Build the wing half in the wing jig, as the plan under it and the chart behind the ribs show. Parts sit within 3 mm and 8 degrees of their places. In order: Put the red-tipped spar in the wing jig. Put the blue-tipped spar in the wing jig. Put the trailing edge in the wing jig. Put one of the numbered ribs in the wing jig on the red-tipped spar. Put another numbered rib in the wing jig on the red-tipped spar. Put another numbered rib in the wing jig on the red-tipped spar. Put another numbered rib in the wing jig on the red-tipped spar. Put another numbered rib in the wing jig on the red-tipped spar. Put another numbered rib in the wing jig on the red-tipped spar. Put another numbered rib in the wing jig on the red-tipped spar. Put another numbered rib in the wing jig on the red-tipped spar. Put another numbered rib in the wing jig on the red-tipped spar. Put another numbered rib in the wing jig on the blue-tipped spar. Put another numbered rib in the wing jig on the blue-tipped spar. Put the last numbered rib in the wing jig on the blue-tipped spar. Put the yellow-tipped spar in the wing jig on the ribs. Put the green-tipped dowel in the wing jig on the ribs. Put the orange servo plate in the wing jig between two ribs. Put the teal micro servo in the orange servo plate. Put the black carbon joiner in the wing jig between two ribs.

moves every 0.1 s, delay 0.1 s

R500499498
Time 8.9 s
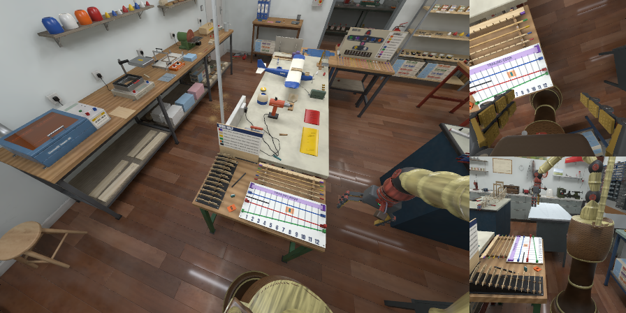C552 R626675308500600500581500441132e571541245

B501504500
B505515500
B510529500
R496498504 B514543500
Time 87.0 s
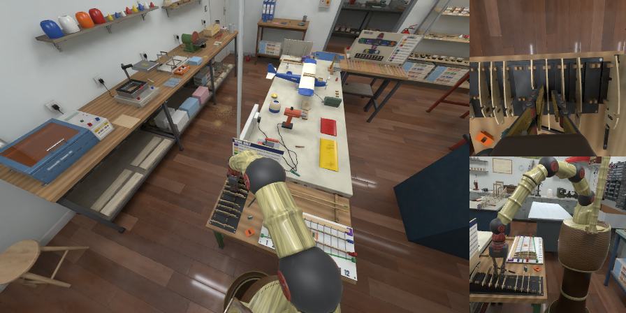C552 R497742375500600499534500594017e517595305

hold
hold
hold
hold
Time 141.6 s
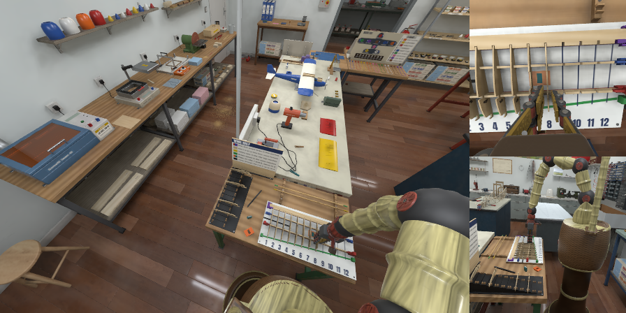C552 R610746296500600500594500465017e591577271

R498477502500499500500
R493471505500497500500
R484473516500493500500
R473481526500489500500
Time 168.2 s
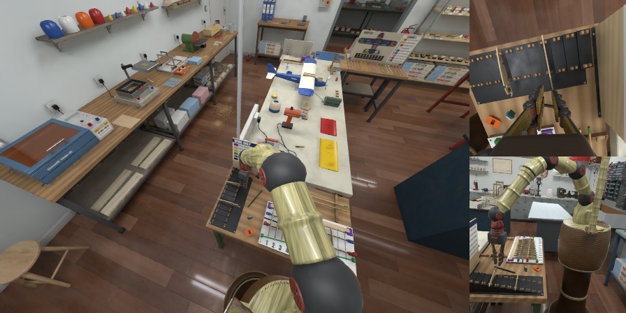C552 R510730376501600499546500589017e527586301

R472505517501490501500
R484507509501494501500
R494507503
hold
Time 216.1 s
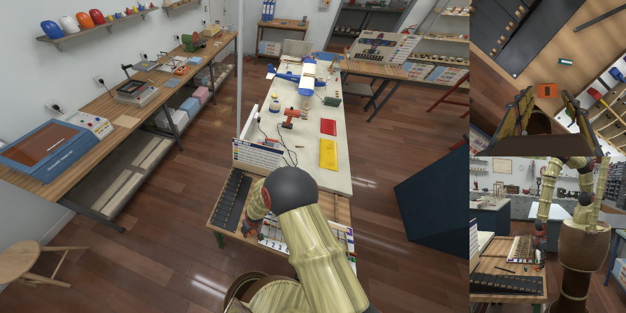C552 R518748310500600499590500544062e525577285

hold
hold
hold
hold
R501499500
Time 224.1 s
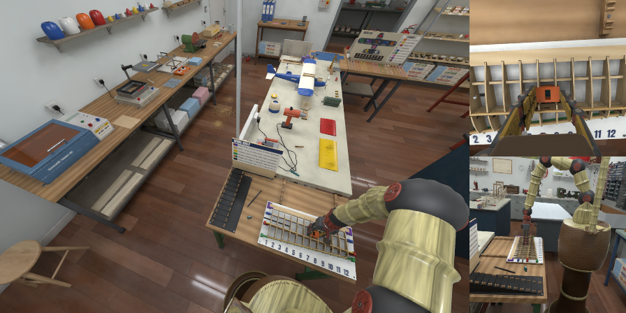C552 R609748306500600500594500465051e589579278

hold
hold
hold
hold
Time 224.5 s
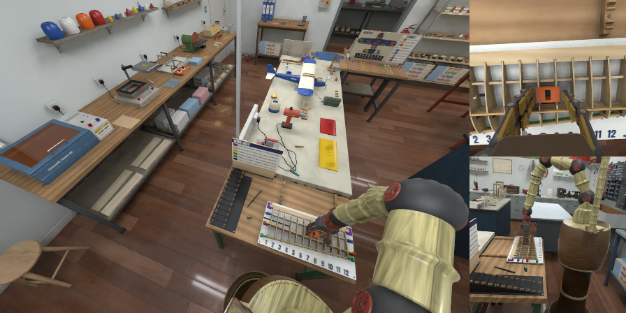C552 R609748306500600500594500465062e589579278

hold
R500494498
R500488499
R498479499500499500500
R495473500500496500462
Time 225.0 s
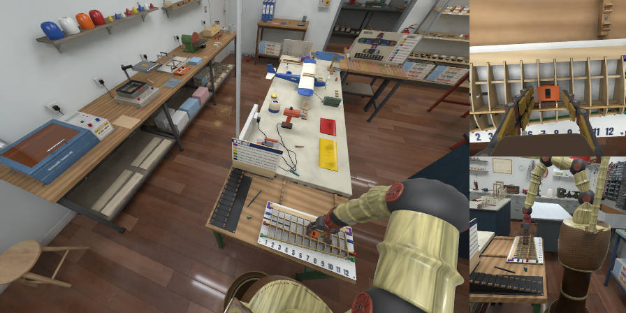C552 R608745306500600500594500465062e588578277

R489475503501491500500
R481484504500487501500
R475493505500484501500
R473497507500482500500
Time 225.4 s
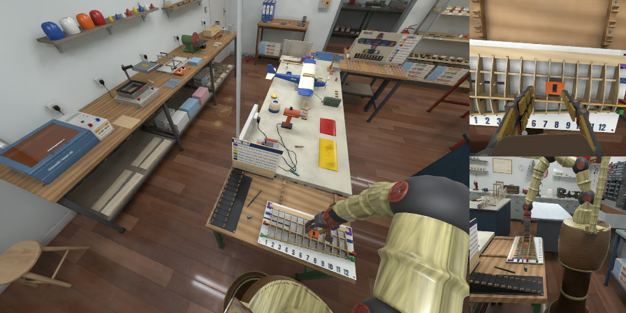C552 R603737308500600500598500479060e583570275

R472499507500481500500
R472498507500480500500
R472498506500480501500
R472498506501481501500
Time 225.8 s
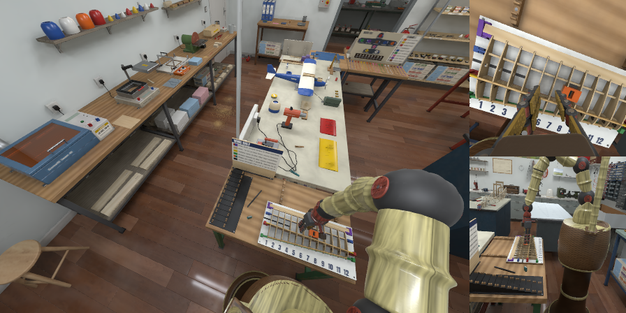C552 R590737311500600499599500511025e574569278

R472499505501481501500
R472499505500481500500
R472499506500481500500
R472498507500481500500
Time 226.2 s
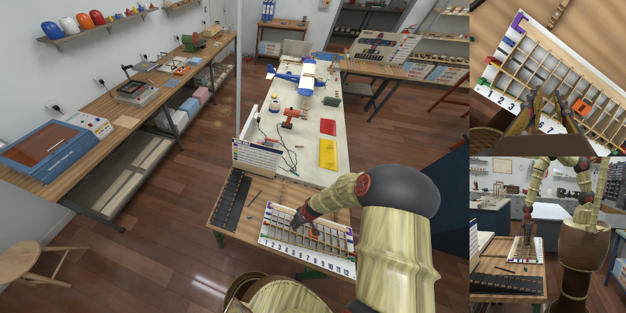C552 R579737314500600500594500534024e568569280

R472498507500481501500
R472498507500481501500
R472499506501481501500
R472499506501480501500
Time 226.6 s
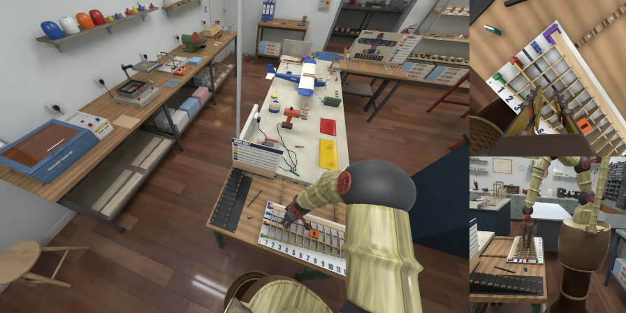C552 R568737317500600499581500559024e561569282

R472499506500480500500
R472498506500481500500
R472498506500481501500
R473498506500481501500
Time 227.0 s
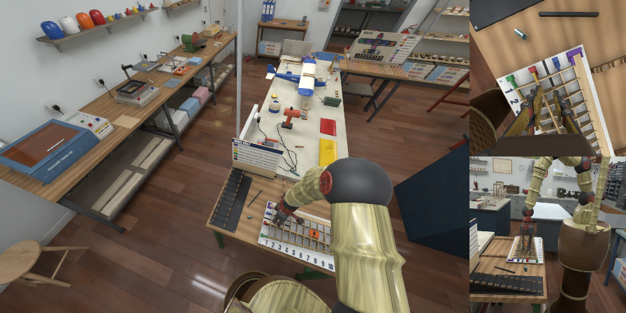C552 R556737320500600500561500579024e553569284

R473499506500481501500
R472499506500481500500
R472498506501481500500
R472498507501481501500
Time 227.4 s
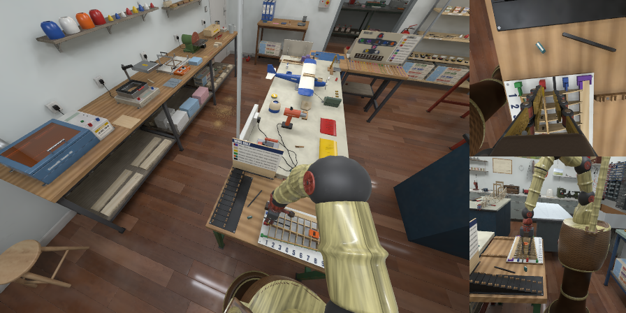C552 R545737323501600499537501593024e545570286

R472498506500481501500
R472498506500480501500
R472498506500480500500
R472499506500481500500
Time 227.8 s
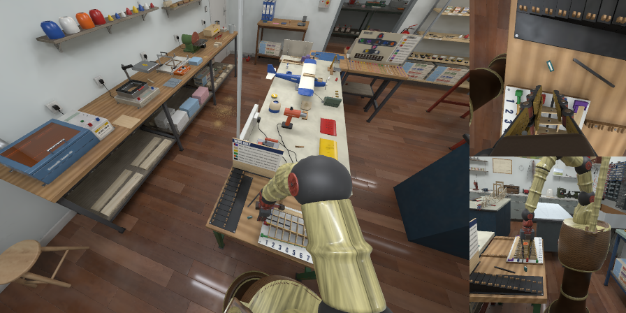C552 R531737327500600499505501600024e536571287

R473500506500482501500
R475502505500483501500
R482508504501487501500
R488514501501491501500
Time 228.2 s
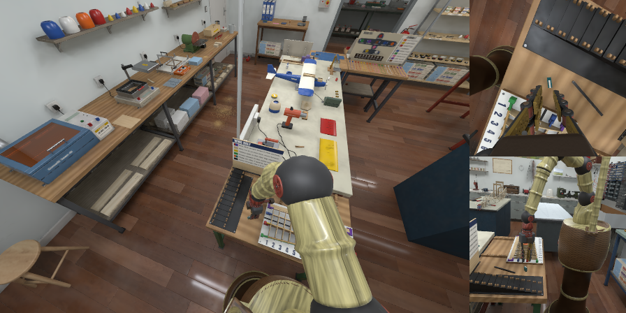C552 R522739330500600499481501598024e530573289

R495514500
R499511499500499500500
R500505499
R500501498
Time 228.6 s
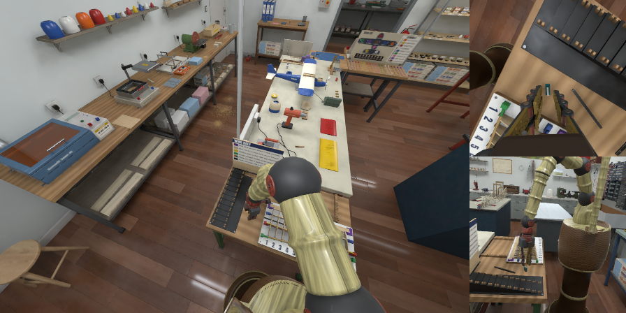C552 R520744330500600499478501597024e528577291

hold
hold
hold
R500501499
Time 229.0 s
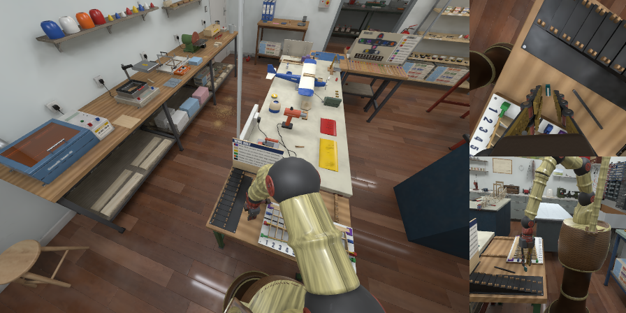C552 R520744330500600499478501598024e528578291

R500505499
R501510499
R501512499
R500509499
